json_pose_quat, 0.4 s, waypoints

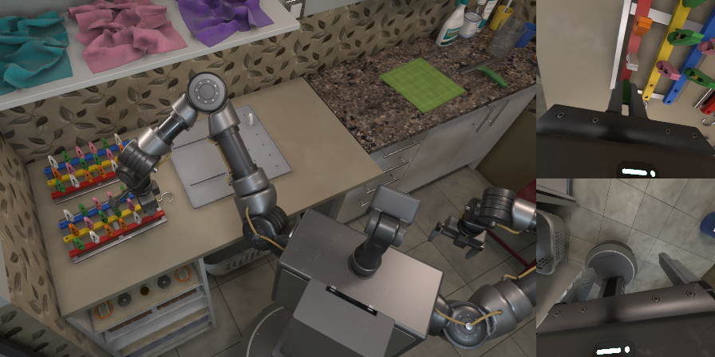R 387 -244 882, 0 0 -100, 0 -100 0, 110. L 11 633 923, 0 0 -100, 50 86 0, 11. Base. Camera -390 67 1977, 53 23 -81, 47 -88 6
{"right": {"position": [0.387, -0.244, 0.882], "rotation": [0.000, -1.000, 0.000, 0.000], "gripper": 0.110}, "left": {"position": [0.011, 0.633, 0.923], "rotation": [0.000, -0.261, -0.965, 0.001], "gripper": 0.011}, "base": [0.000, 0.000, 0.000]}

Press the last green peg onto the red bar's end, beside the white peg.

{"left": {"position": [0.010, 0.632, 0.920], "rotation": [0.000, -0.262, -0.965, 0.001], "gripper": 0.000}, "base": [0.000, 0.000, 0.001]}
